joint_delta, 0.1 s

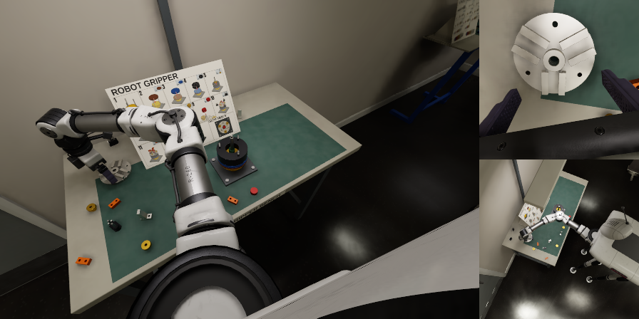R joints 9 90 -97 72 92 -84 119, 793 282 892, 0 0 -100, -83 -56 0, 110. Torso joints 677. Base. Head -21 51. Camera 241 -27 1463, 59 -22 -78, -36 -93 0

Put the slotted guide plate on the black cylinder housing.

R500489490499492513500500 T509 B500500500
